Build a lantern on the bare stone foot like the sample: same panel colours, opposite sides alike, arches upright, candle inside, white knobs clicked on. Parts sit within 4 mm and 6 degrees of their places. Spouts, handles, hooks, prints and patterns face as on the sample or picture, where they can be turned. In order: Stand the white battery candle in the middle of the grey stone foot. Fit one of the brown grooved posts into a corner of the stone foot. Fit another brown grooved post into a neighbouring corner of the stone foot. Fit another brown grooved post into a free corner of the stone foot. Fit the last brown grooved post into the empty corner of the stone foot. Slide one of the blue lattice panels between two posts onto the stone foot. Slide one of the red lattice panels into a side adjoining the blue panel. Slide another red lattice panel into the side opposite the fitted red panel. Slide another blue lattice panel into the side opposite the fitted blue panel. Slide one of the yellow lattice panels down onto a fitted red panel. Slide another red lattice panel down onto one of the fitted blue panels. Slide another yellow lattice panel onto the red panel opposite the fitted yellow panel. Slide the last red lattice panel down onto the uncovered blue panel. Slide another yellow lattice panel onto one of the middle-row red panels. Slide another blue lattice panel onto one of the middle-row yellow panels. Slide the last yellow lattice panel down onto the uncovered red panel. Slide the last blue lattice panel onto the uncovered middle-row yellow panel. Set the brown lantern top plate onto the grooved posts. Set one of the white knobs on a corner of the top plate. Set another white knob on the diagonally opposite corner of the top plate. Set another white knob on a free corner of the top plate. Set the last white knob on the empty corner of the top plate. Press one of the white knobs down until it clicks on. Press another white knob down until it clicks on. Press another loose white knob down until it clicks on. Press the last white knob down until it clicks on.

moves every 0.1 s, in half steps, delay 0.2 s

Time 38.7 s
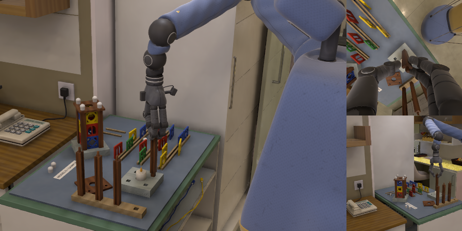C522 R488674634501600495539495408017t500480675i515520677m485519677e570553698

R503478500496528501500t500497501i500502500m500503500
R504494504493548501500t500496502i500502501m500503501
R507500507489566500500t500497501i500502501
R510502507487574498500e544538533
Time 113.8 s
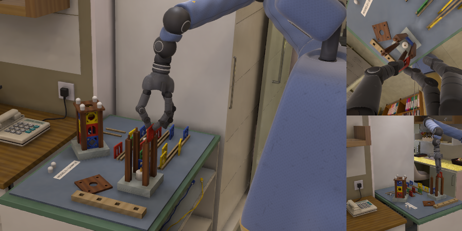C522 R486664629487598482592519534022t500488677i515556678m485508677e584555704

hold
hold
hold
R501498499
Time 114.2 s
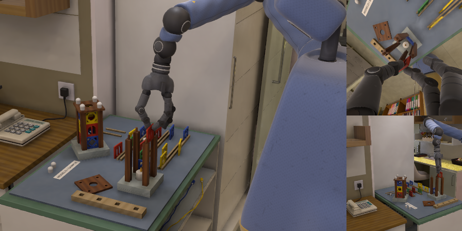C522 R486664628486597482592519534022t500488677i515556678m485508677e584555704

hold
R502498496
hold
hold
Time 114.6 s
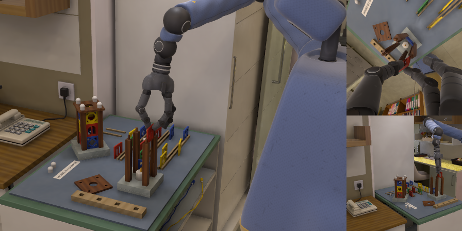C522 R486664628486597482592519534022t500488677i515556678m485508677e584555705

R501502499501500504500
R503508497503500509500
R503514497
R500520497e497512503
